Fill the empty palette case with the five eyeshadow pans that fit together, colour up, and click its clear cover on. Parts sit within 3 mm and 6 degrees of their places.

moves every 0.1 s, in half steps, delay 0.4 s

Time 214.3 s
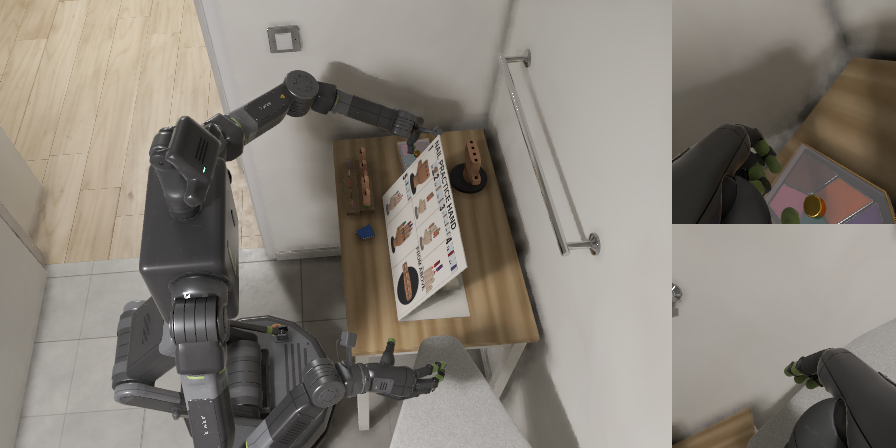C555 R525806382549552570584492447096t515488623i521606624m504606625r487607622l472604602e424827326 L540862584507600501467503406022t517479606i517428608m506456574r490460564l478461559e456786560

L482444456524498469500
L478444452522496470500e485496507
L475442454522496470500e489494506
L472444459521496472500
L472456471517496480500
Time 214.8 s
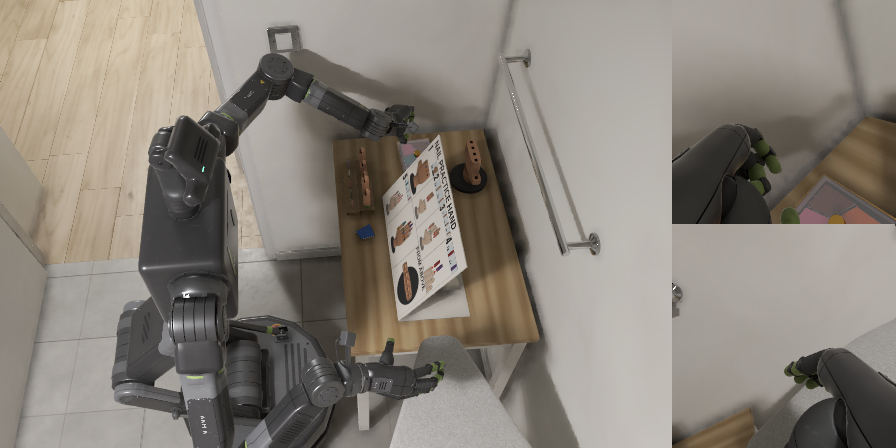C555 R524805382549552570584492446096t515488623i521606624m504606625r487607622l472604602e424827326 L535846579535592517470528409022t517479606i517428608m506456574r490460566l479461559e440781571

L478470484510498486500
L489488493
L497498499
hold
hold
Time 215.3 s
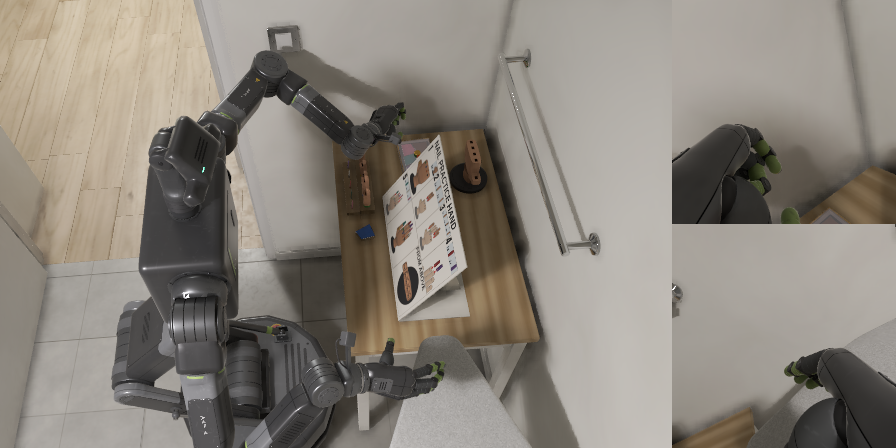C555 R524806382549552570584492446096t515488623i521606624m504606625r487607622l472604602e424827326 L529832570554578533482549415022t517479606i517428608m506456574r490460566l479461559e436780573

hold
hold
L501498497
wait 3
L500500500
hold
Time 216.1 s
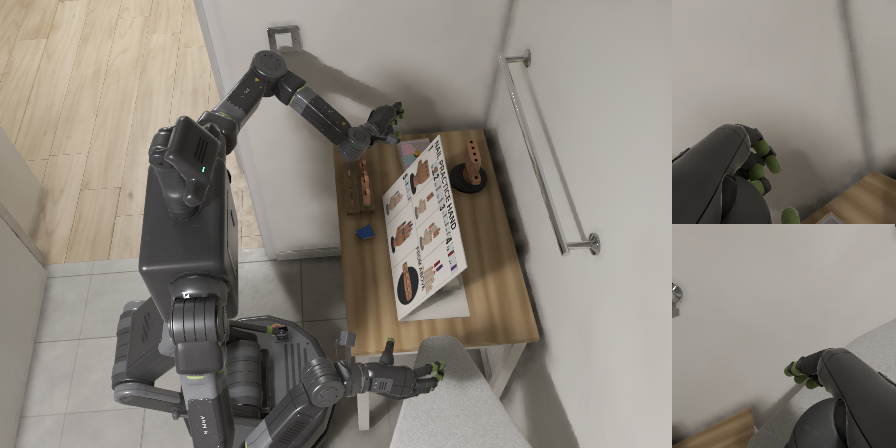C555 R524805382549552570584492446096t515488623i521606624m504606625r487607622l472604602e424827326 L528831570555577533482550415022t517479606i517428608m506456574r490460566l479461559e436780573

hold
hold
hold
hold
hold
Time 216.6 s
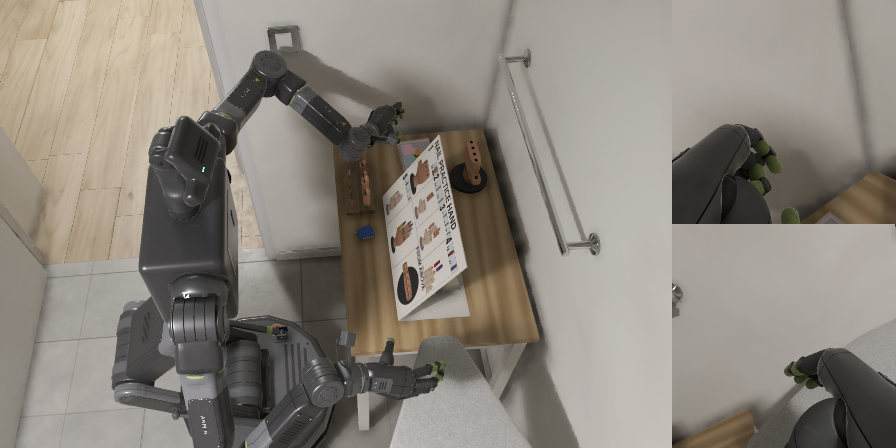C555 R524806382549552570584492446096t515488623i521606624m504606625r487607622l472604602e424827326 L528831570555576533482550415022t517479606i517428608m506456574r490460566l479461559e436780573

hold
hold
hold
hold
hold
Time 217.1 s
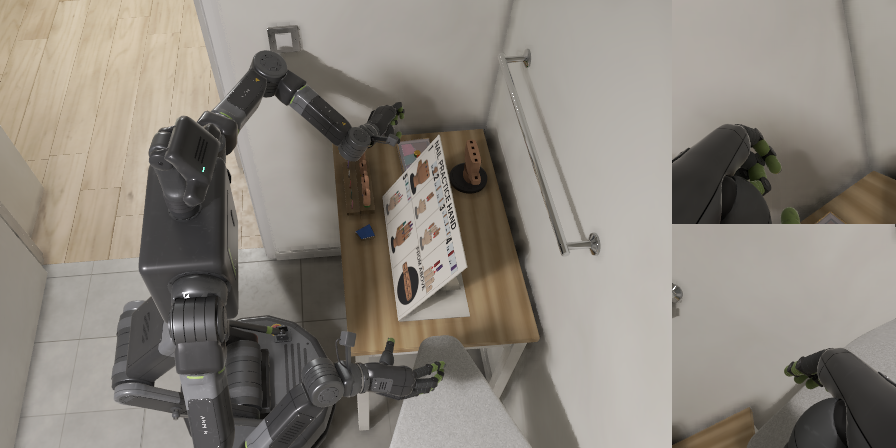C555 R524806382549552570584492446096t515488623i521606624m504606625r487607622l472604602e424827326 L528831570555576533482550415022t517479606i517428608m506456574r490460566l479461559e436780573

done
